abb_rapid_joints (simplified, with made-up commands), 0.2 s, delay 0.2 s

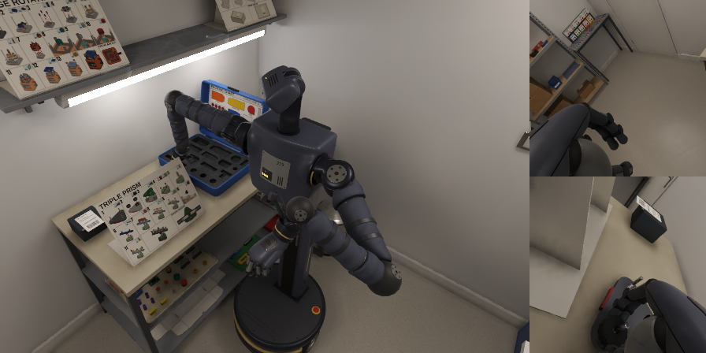R joints -35 100 -67 88 93 48 17, 148 -636 30, 1 0 -100, 98 -19 1, 31, tips 10 24 123, 24 69 125, 7 70 125, -10 43 56, -22 42 51. L joints 58 54 -31 134 69 -100 41, 437 202 385, 0 0 -100, -94 34 0, 21, tips 15 -29 125, 24 -65 125, 7 -65 125, -10 -41 66, -21 -39 60. Torso joints 842. Base. Camera 880 552 1192, -61 -47 -64, -63 78 2
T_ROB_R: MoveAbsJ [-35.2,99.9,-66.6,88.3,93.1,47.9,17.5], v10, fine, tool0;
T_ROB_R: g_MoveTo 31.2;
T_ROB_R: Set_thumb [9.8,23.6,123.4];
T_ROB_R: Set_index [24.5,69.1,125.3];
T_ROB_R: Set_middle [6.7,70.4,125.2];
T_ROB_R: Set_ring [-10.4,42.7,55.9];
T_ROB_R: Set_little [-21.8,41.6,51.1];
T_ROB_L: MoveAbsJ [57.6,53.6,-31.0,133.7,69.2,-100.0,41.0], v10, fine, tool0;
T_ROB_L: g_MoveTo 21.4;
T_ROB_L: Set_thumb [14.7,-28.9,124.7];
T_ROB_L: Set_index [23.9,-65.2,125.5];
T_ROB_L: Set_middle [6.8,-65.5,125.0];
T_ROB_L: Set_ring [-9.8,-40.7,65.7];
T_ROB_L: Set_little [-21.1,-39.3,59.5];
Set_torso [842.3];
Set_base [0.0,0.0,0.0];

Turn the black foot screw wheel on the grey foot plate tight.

T_ROB_R: MoveAbsJ [-35.1,100.0,-66.8,88.9,94.4,47.7,17.3], v20, fine, tool0;
T_ROB_R: g_MoveTo 35.6;
T_ROB_R: Set_thumb [9.8,20.7,123.6];
T_ROB_R: Set_index [24.7,72.3,125.5];
T_ROB_R: Set_middle [6.4,73.3,125.4];
T_ROB_R: Set_ring [-10.6,43.0,55.7];
T_ROB_R: Set_little [-21.4,41.6,51.0];
T_ROB_L: g_MoveTo 21.5;
T_ROB_L: Set_thumb [14.6,-28.4,124.9];
T_ROB_L: Set_index [24.1,-65.6,125.8];
T_ROB_L: Set_middle [6.8,-65.3,124.9];
T_ROB_L: Set_little [-21.7,-39.4,59.0];
Set_base [0.1,0.0,0.0];
